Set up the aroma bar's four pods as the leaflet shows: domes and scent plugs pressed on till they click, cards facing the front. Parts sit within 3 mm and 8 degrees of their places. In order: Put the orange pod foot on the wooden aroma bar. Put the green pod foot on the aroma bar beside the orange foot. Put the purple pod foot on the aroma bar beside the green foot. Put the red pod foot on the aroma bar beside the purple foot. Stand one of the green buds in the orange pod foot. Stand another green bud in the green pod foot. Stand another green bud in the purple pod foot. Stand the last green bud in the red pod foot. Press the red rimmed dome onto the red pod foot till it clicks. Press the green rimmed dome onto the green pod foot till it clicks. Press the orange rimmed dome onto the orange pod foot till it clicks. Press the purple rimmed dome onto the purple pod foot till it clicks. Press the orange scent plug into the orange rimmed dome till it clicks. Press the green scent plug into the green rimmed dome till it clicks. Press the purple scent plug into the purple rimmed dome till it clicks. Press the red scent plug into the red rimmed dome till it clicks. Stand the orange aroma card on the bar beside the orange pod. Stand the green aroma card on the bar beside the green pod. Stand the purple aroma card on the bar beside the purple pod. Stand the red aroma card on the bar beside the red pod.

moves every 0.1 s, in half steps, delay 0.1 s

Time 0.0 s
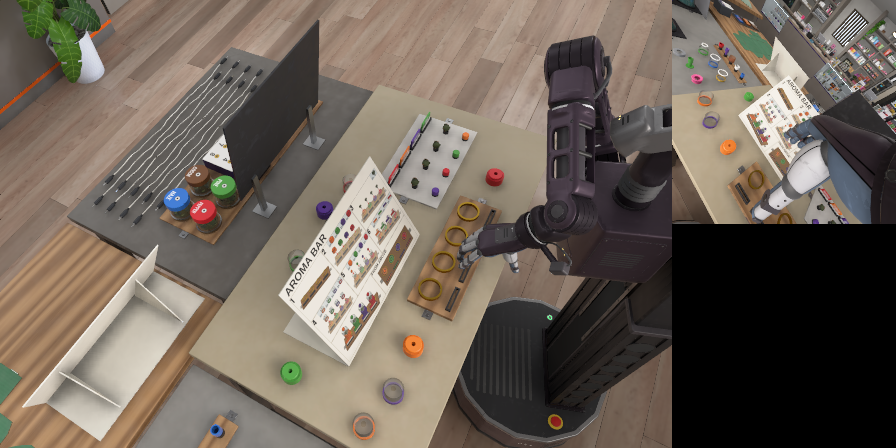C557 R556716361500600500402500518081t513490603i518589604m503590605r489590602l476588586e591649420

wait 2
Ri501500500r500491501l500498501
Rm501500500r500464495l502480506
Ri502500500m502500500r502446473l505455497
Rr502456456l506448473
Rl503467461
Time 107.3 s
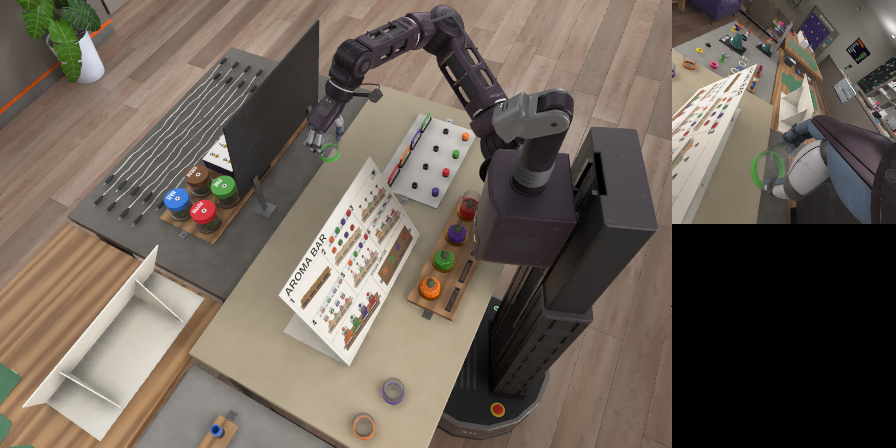C557 R479713442500600500423500436043t513513604i520567606m505569605r492536547l482535542e546684499

Rt501516497m500492498
hold
B498502501
Rt501518497m500491498 B491506505
Rt501520496i499490498m500490498 B481513510
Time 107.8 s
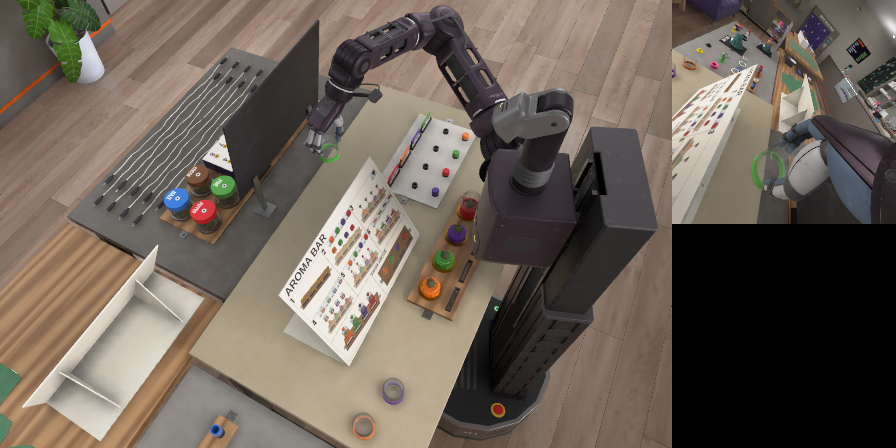C557 R479713442500600500423500436043t513513604i520567606m505569605r492536547l482535542e546684499

Rt502521496 B472520514
B463526518
B456530523
B450534526
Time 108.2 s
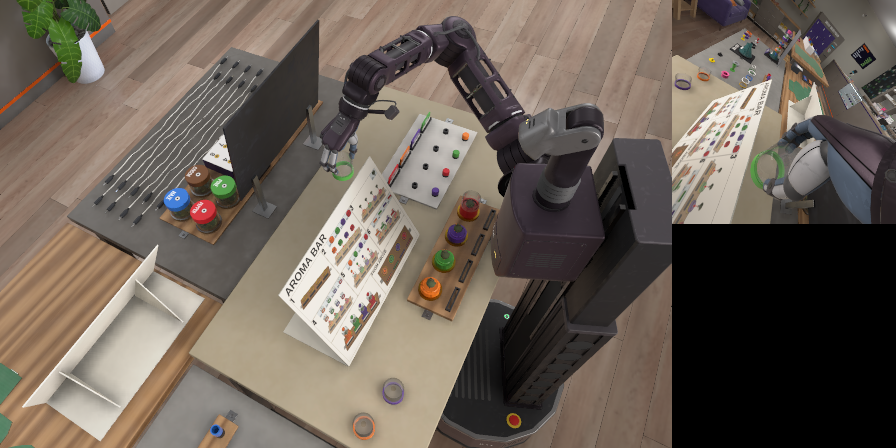C557 R489713425500600500426500433043t513513604i520567605m505569605r492536547l482535542e552684487

B447537527
Rt501521496m500489498 B445538528
Ri498490499 B445537528
R500500500 B447535527
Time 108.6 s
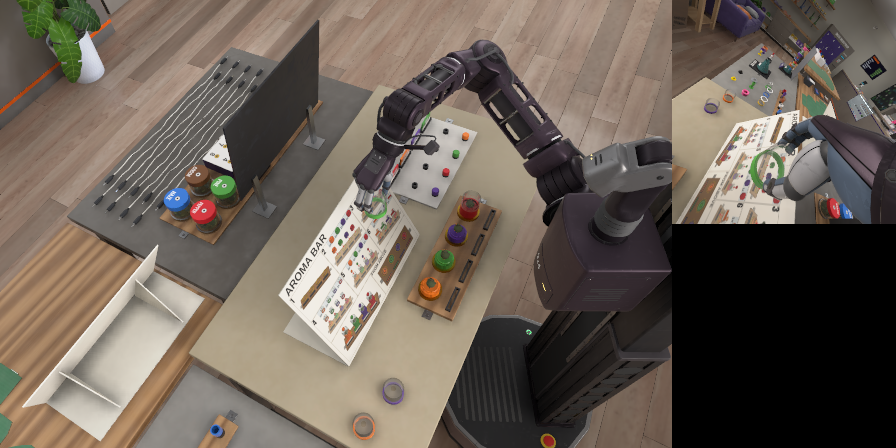C557 R507713398500600500432500427042t513513604i520567605m505568605r492536547l482535542e564684466

B452533525
B458529522
B465524518
B474518513
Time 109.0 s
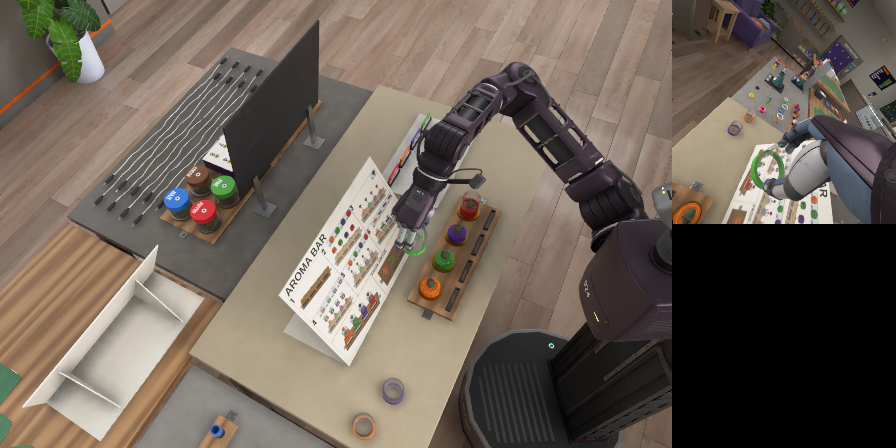C557 R525713375500600500437500422043t513513604i519567605m505568605r492536547l482535542e577684446

B484512508
B493505503
hold
hold
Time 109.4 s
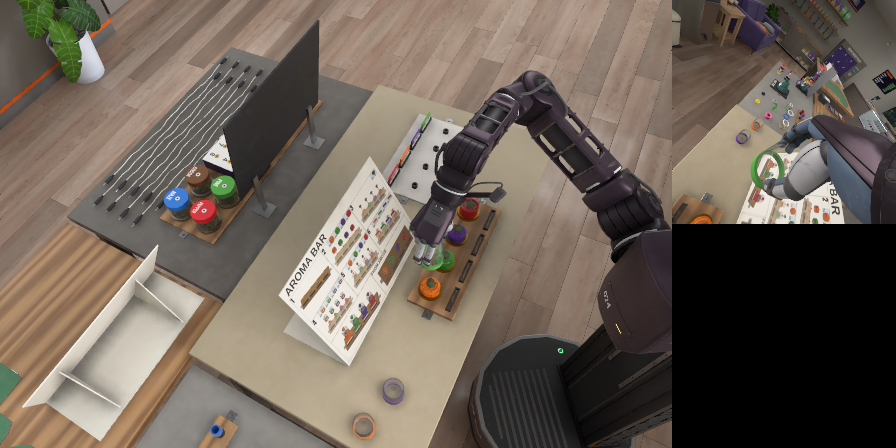C557 R530713369500600500439500421043t513513604i519567605m505568605r492536547l482535542e583684439

hold
hold
hold
hold
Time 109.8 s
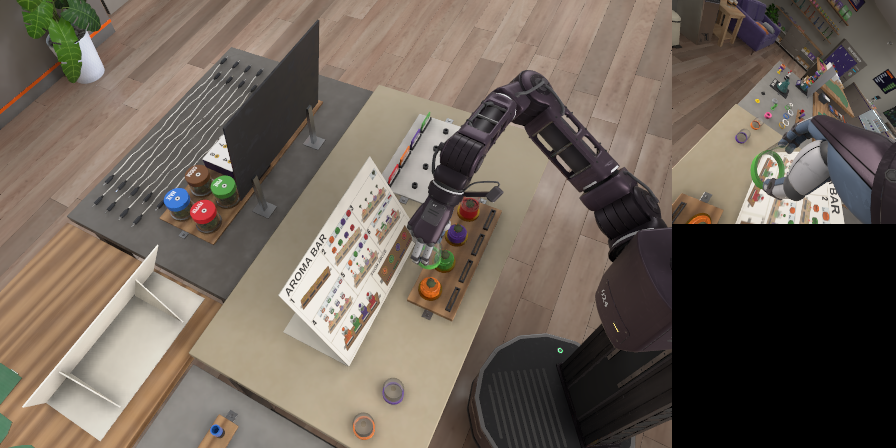C557 R530713369500600500439500421043t513513604i519567605m505568605r492536547l482535542e583684439

hold
R507520512500504500500
R518542528500508500500
R528564544500512500500
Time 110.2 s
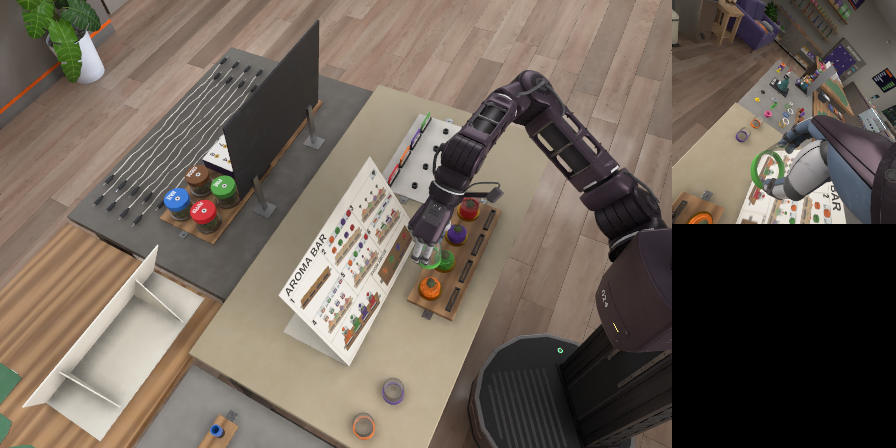C557 R530716371500600500437500422043t513513604i519567605m505568605r492536547l482535542e583685440

R532576555500516500500
R532584559500518500500
R532586559500518500500
R533586557501516498500
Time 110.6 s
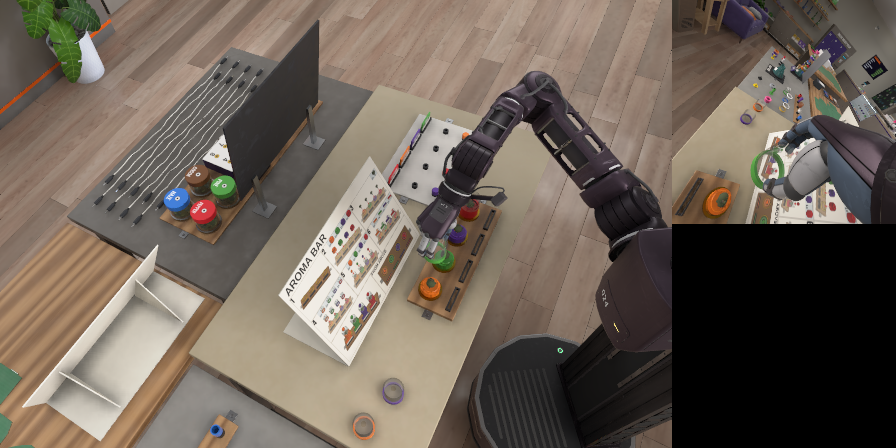C557 R536732383500600500429499430043t513513604i519567605m505568605r492536547l482535542e592695451

R534586558501518498500
R534584558502518501500
R533584557502516501500
R531588557501516498500t500520496
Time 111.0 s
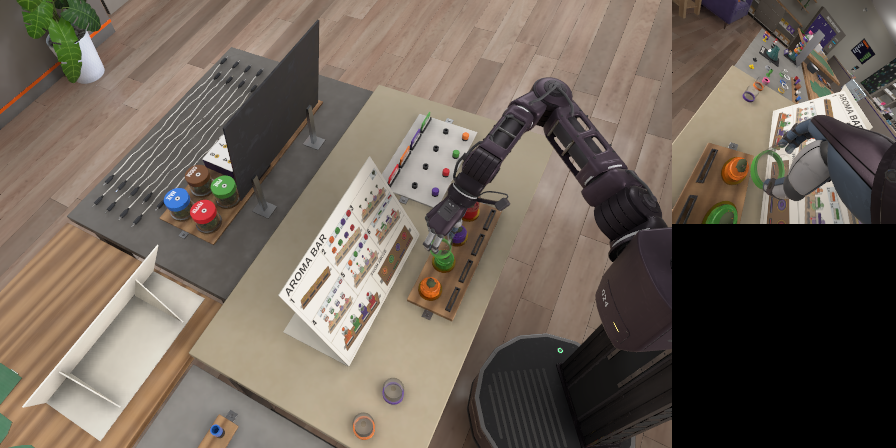C557 R543749396499600500421500439043t513513604i519567605m505568605r492536547l482535542e604707459

R528590553501516498500
R522588542500514500500
R516582527
R507566512
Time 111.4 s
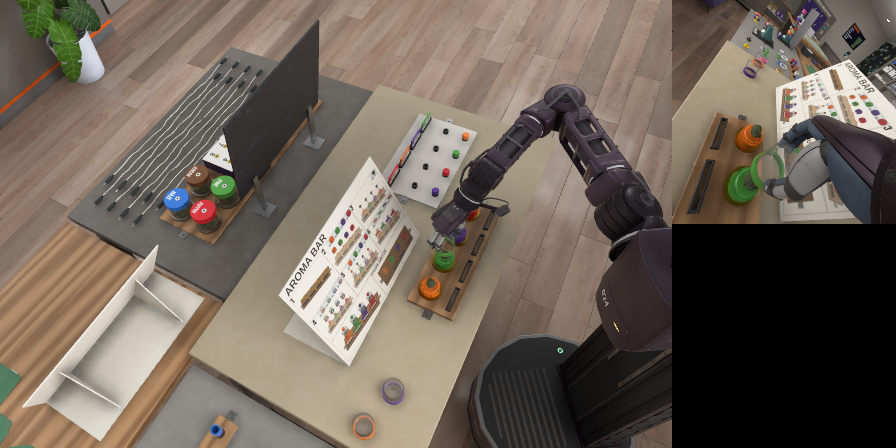C557 R548768406500600500415500447043t512513604i519567605m505569605r492536547l482535542e616716463

R503548504
R499526497
R499508497502502501500
R501500498
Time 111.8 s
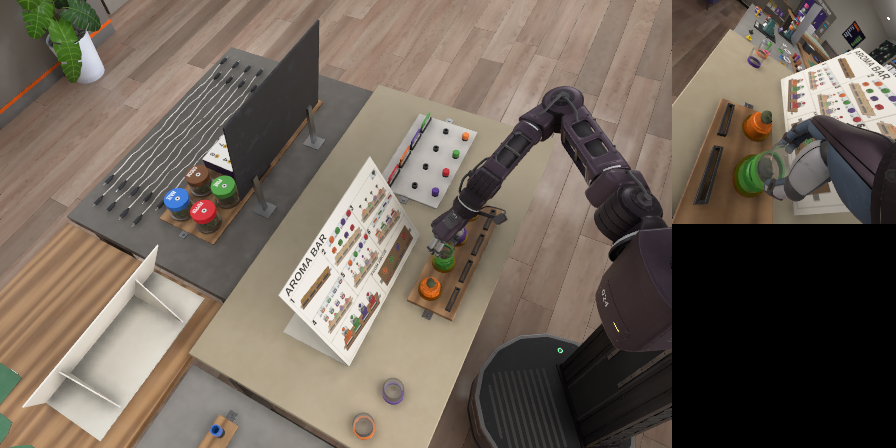C557 R548777407500600500415500448043t512513604i519567605m505569605r492536547l482535542e617718463

hold
R501500498
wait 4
R499500497
hold
R499500497
hold
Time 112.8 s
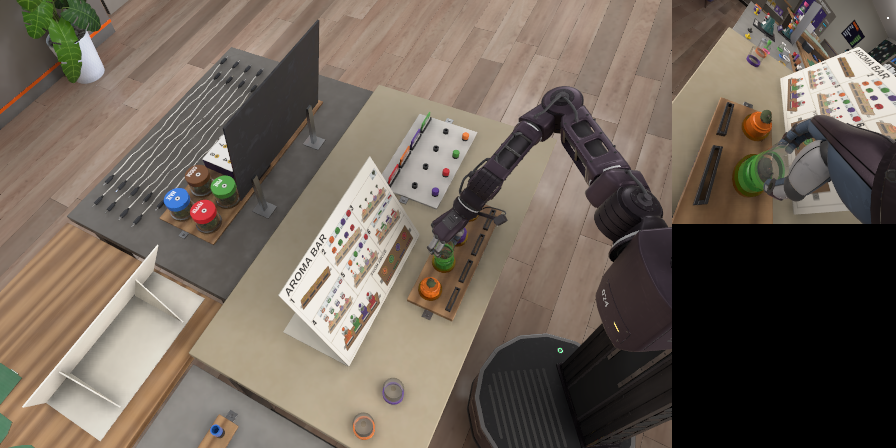C557 R548777407500600500414500448043t512513604i519567605m505569605r492536547l482535542e616718463

hold
R504502495
R507506494
R504510495
R502512496t502525494i499488498m500487497l500500501
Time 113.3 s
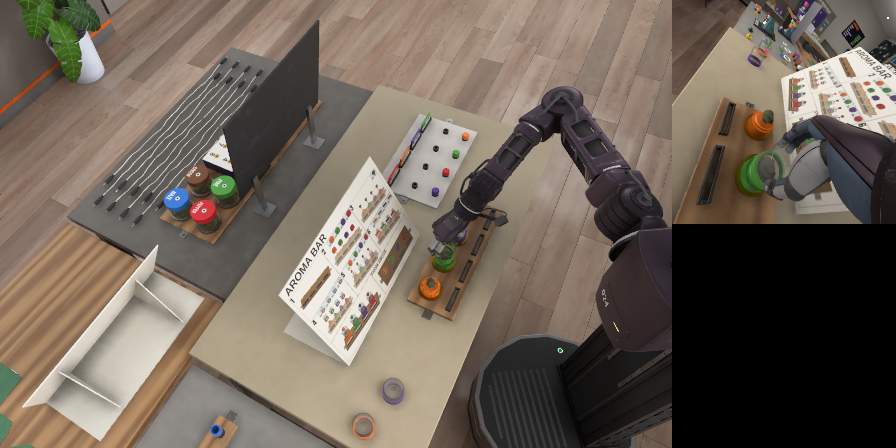C557 R549778407500600500414500448043t512513604i519567605m505569605r492536547l482535542e617718463

R501512498t504539486i499480496m500480494r499500501
R501512498t506546479i498475494m500476491
R501512498
R499510497t506547478i497475493m499474491
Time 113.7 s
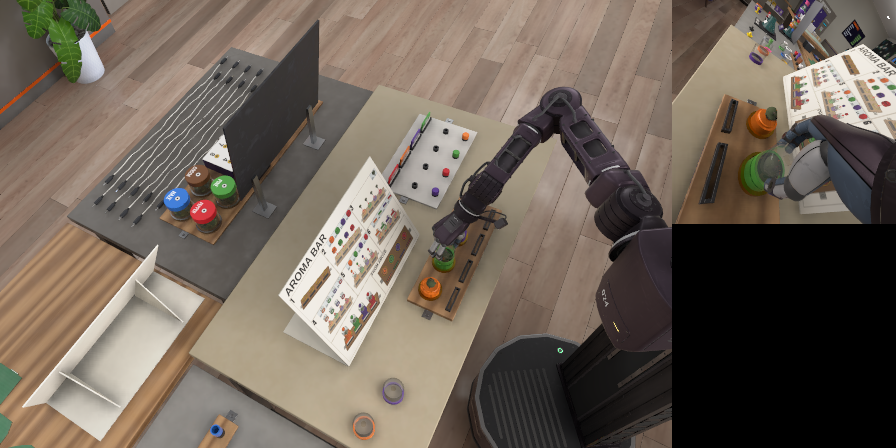C557 R549780407500600500414500448041t512514604i520567605m506568605r491536548l481535543e616718463

R499512497r500500499l500500499
R499516497
R500520500
R500524500
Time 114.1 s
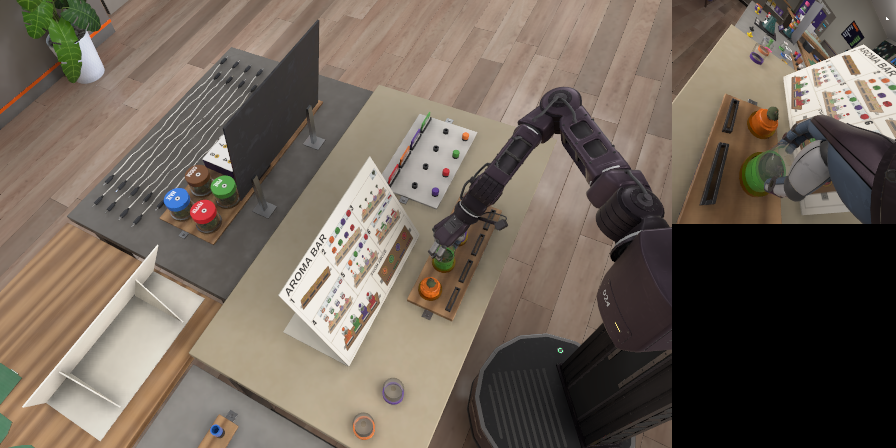C557 R549781406499600500415499448041t512514605i519566605m504568605r491536547l481535543e615718462

hold
R499518502
R499508502
R499498502
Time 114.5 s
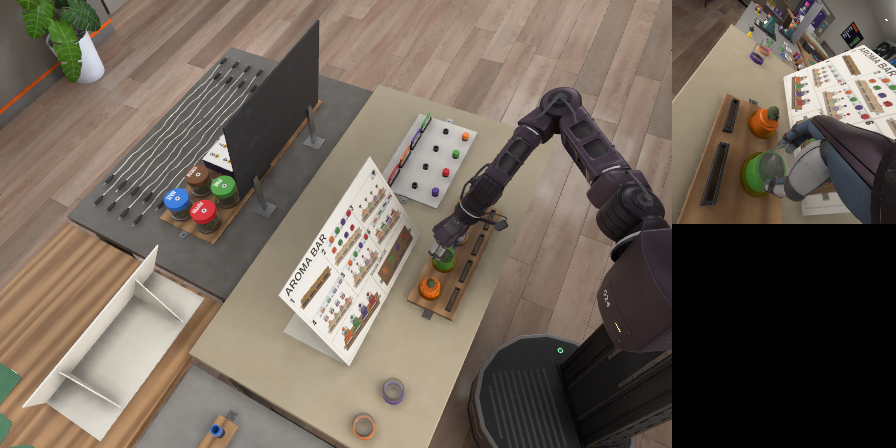C557 R549781406499600500415499448041t512514605i519566605m504568605r491536547l481535542e615718462

R500498500
hold
hold
Rt502527493i499487498m500487497
Rt501500500i500499500m500499500
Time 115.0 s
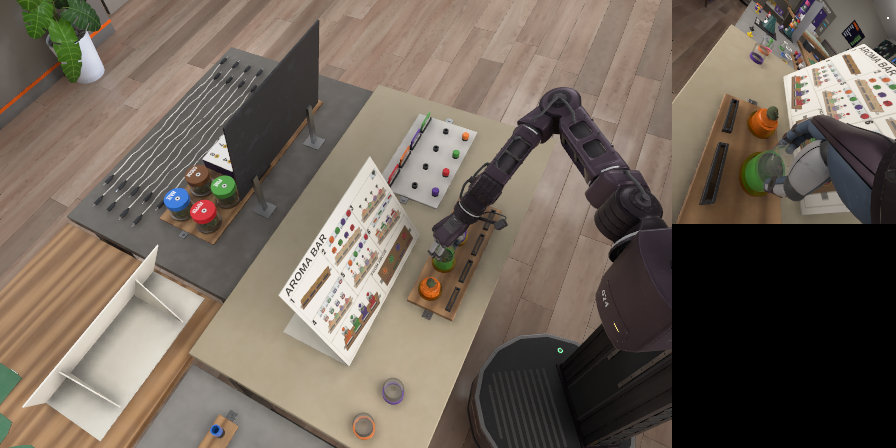C557 R549781406499600500414500448041t512513605i519566605m504568605r491536547l481535542e616718463

Rt500498500i500502500m500502500
Rt500496499i500504500m500504500
Rt500488499i500510500m500510500r500500501l500500501
Rt500490499i500510500m501510500r500498505l501499504
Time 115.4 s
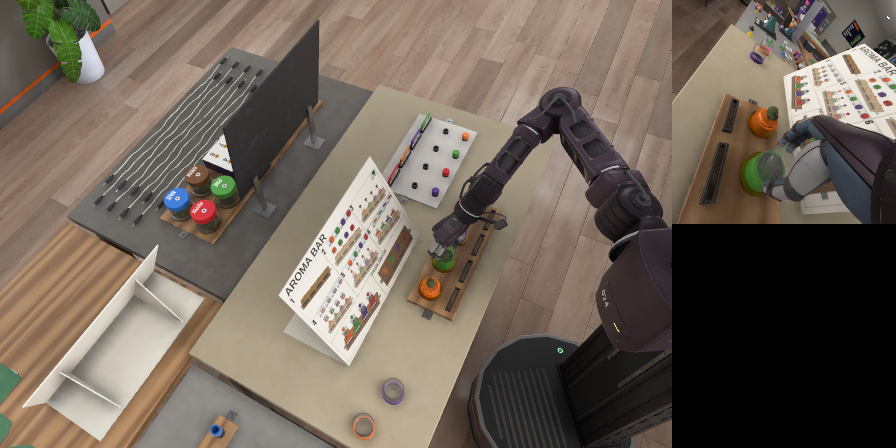C557 R549781407500600500414500448047t513510605i520569605m504570605r491536547l481535542e616718463

Rt500496500i500504500m501504500r500499504l501499503
Rt500502500i500497500m501496500r500498504l501499505
Ri500495500m500494500r500500504
Rt500503500r500500504l500499503
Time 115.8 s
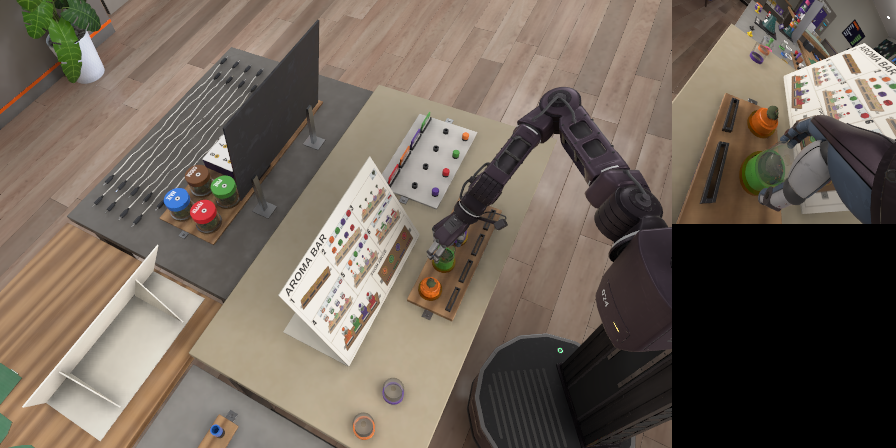C557 R549781407500600500414500448061t512503604i520576605m505577605r491534551l482534546e616718463

Rl500499502
Rl500500501
R499486497
R499462497
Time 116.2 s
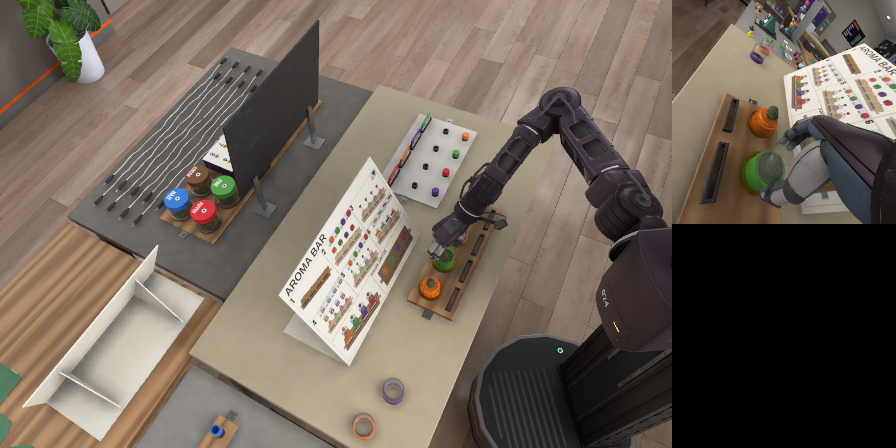C557 R549781407500600500414500448055t513506604i520573605m505573605r491534555l482533550e616718463

R492446483t500497500i500503500m500503500
R477444456
R459458428
R448480409
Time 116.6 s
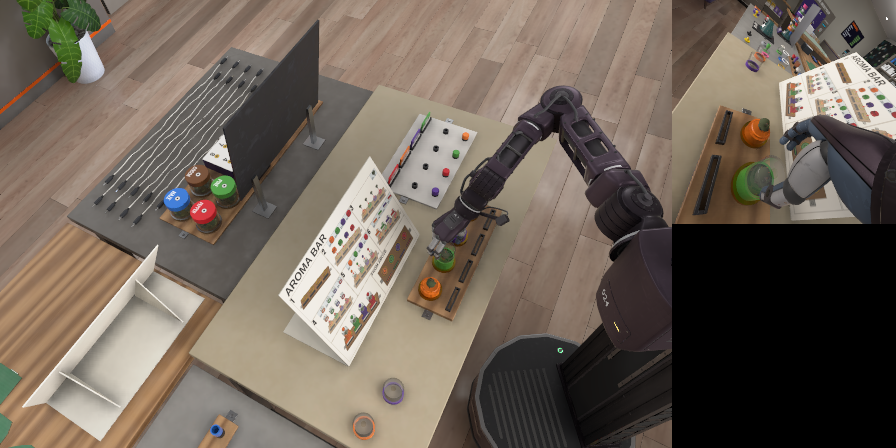C557 R547772403499600500414500448058t512504604i520575605m505575605r491534555l482533550e613716462

R443498400
R443506396e380480441
R443508396e387482431
R444506398e397488423
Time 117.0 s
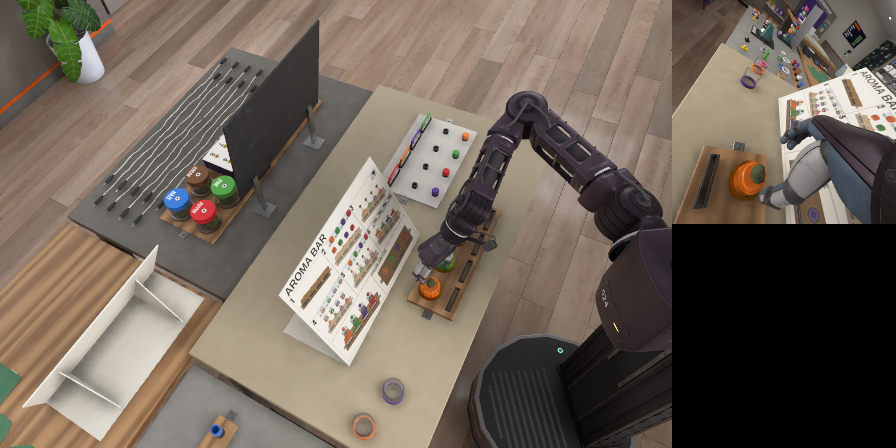C557 R536770384500600501414501448060t512503604i520576605m505576605r491534555l482533550e589711452

R444506398e408496419
R444506398e417500414
R444506398
R442506398
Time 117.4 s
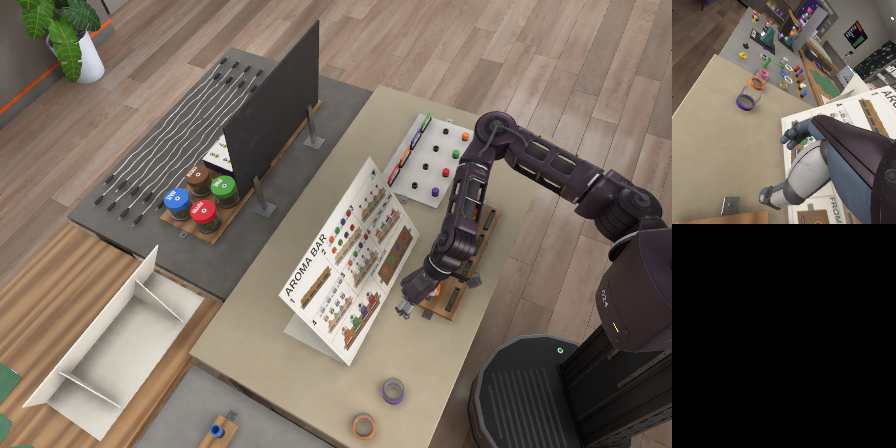C557 R525771363500600501414501448060t512503604i520576605m505576605r491534555l482533550e569709435

R442508398
R443508400
R445506401e458510396
R443506400e466510393
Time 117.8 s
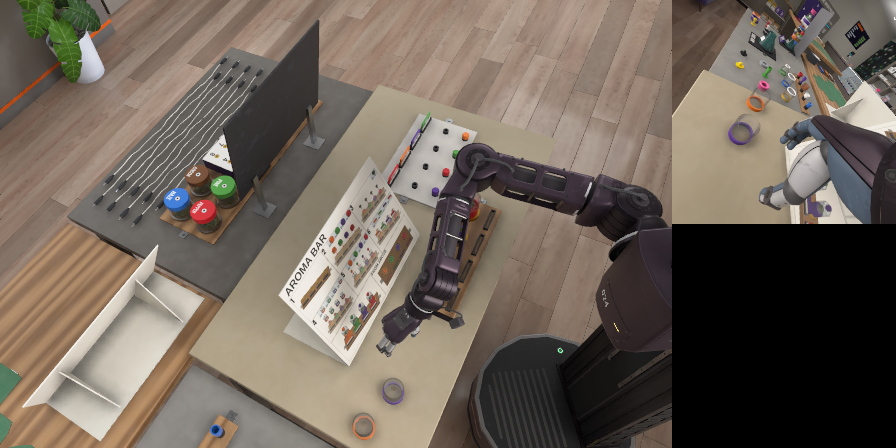C557 R513773341501600501414501448060t512503604i520576605m505576605r491534555l482533550e557711415

R442504398e475510389
R444506398
R444512403
R443518405
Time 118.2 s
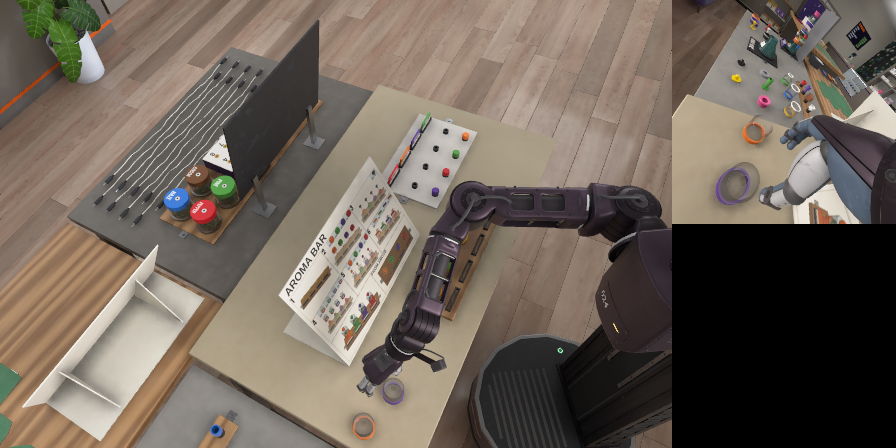C557 R502774320501600500415501448060t512503604i520576605m505576605r491534555l482533550e552714391

R455528421
R472538451e516554424
R487536481e513546464
R494522499e506530487
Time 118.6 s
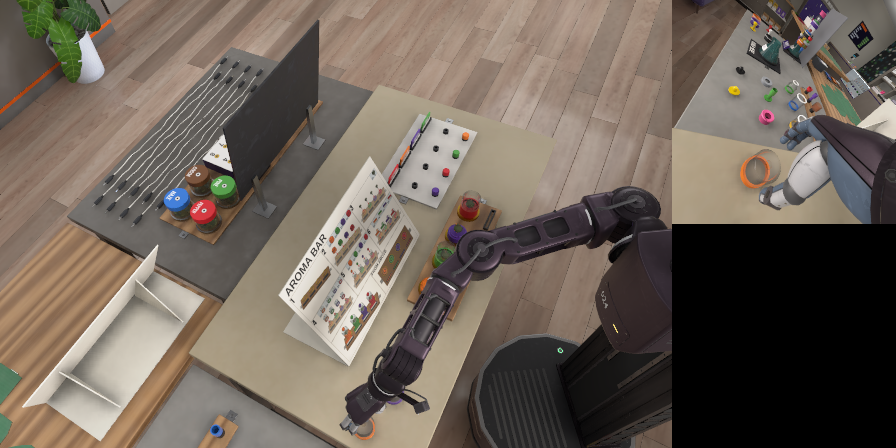C557 R493780304501600500415501448060t512503604i520576605m505576605r491534555l482533550e554723369

R497506501e504514497
Re502510501
hold
hold
